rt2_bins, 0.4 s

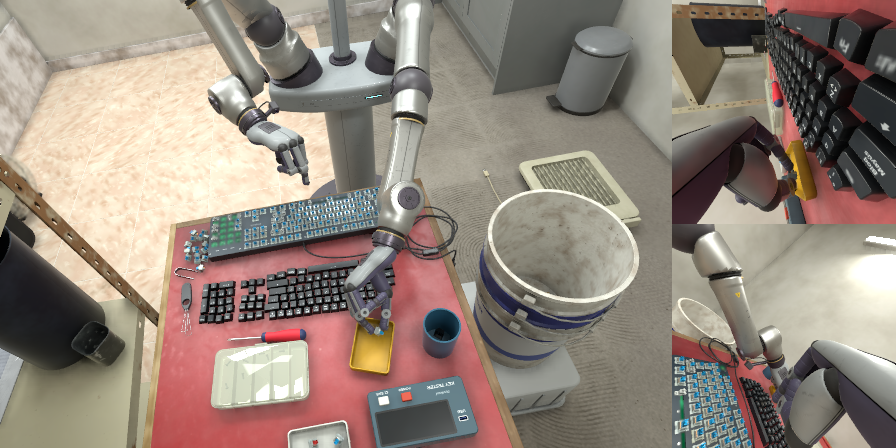R 571 -122 896, 50 25 -83, 54 66 52, 0, tips 24 49 88, 22 52 137, 5 36 98, -11 31 89. L 873 1 783, 82 17 -55, -25 97 -6, 0, tips 17 -39 136, 24 -64 137, 5 -33 87, -11 -28 77. Camera 1211 -14 1546, -62 -5 -79, 6 99 -11

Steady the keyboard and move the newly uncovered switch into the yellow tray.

0 128 128 128 128 128 128 255 128 128 128 128 128 128 128 128 128 128 128 128 129 127 127 129 126 129 255 128 128 128 128 128 128 128 128 128 128 128 129
